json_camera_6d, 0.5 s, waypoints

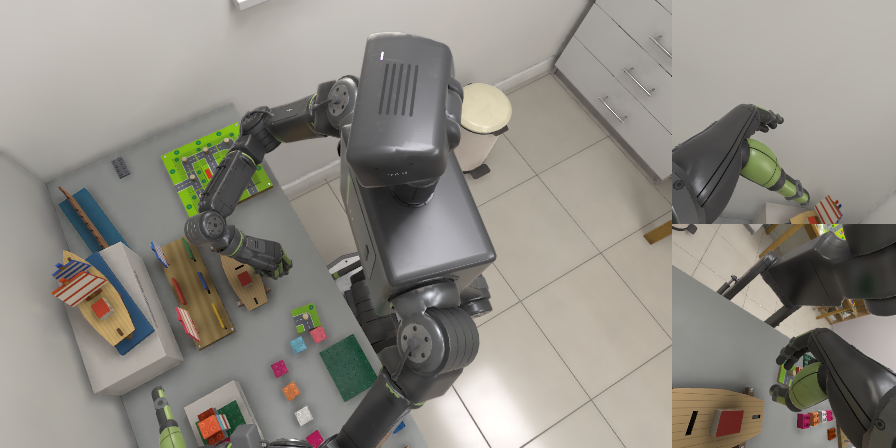R -157 114 1082, 5 66 75, 99 -13 5, 29, tips 14 25 124, 23 69 125, 7 69 125, -10 41 66, -22 39 60. L -273 261 567, -76 -44 48, 65 -56 51, 96, tips 15 12 123, 21 -106 124, 4 -106 125, -13 -107 122, -28 -104 102. Base. Camera 1136, 0 -38 -93
{"right": {"position": [-0.157, 0.114, 1.082], "rotation": [-0.127, -0.740, 0.660, 0.991, -0.125, 0.050], "gripper": 0.029, "thumb": [0.014, 0.025, 0.124], "index": [0.023, 0.069, 0.125], "middle": [0.007, 0.069, 0.125], "ring": [-0.010, 0.041, 0.066], "little": [-0.022, 0.039, 0.060]}, "left": {"position": [-0.273, 0.261, 0.567], "rotation": [-0.047, -0.702, -0.710, 0.648, -0.562, 0.513], "gripper": 0.096, "thumb": [0.015, 0.012, 0.123], "index": [0.021, -0.106, 0.124], "middle": [0.004, -0.106, 0.125], "ring": [-0.013, -0.107, 0.122], "little": [-0.028, -0.104, 0.102]}, "base": [0.000, 0.000, 0.000]}

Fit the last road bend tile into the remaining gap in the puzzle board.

{"right": {"position": [-0.078, 0.214, 1.076], "rotation": [-0.451, -0.637, 0.625, 0.877, -0.448, 0.176], "gripper": 0.029, "thumb": [0.015, 0.024, 0.124], "index": [0.023, 0.069, 0.125], "middle": [0.007, 0.069, 0.125], "ring": [-0.010, 0.041, 0.065], "little": [-0.021, 0.039, 0.060]}, "left": {"position": [-0.273, 0.262, 0.567], "rotation": [-0.046, -0.703, -0.710, 0.648, -0.562, 0.514], "gripper": 0.096, "thumb": [0.015, 0.012, 0.123], "index": [0.021, -0.106, 0.124], "middle": [0.004, -0.106, 0.125], "ring": [-0.013, -0.107, 0.122], "little": [-0.028, -0.104, 0.102]}, "base": [0.000, 0.000, 0.000]}
